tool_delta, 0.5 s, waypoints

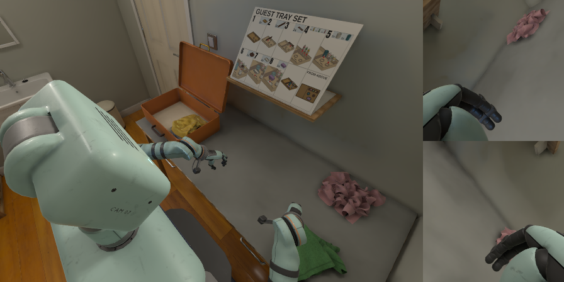R 233 713 288, 9 99 11, 62 -14 78, 30, tips 12 18 104, 17 60 105, 3 60 105. L -16 704 523, 12 99 5, -92 13 -37, 30, tips 13 -18 104, 18 -60 105, 3 -60 105. Base. Camera 836, -5 72 69, 100 7 0

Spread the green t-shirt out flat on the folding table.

R313476522501482454501t500500500i500500500m500500500 L500499500500500500501t500501500i500500500m500500500 B500500500
